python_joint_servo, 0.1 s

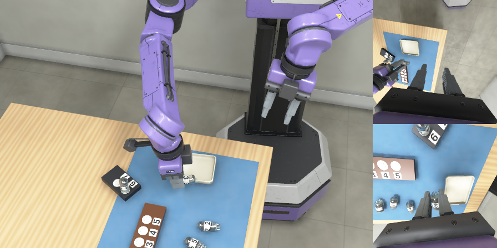R joints 92 32 76 42 -41 -101 -55, 653 -322 66, -5 11 -99, -99 -10 4, 21. L joints 118 -5 64 56 -24 -86 67, 571 -101 222, 11 -19 -98, 20 97 -17, 41. Torso joints 749. Camera 1299 -220 1019, -65 -8 -76, -8 100 -3
right.servo_j([1.601, 0.550, 1.321, 0.740, -0.714, -1.765, -0.965])
right.gripper.move(0.021)
left.servo_j([2.064, -0.095, 1.117, 0.975, -0.419, -1.500, 1.162])
left.gripper.move(0.041)
torso.move(0.749)

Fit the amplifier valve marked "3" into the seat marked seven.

right.servo_j([1.676, 0.476, 1.326, 0.684, -0.499, -2.080, -0.916])
right.gripper.move(0.000)
left.servo_j([2.004, 0.001, 1.188, 1.105, -0.596, -1.175, 0.887])
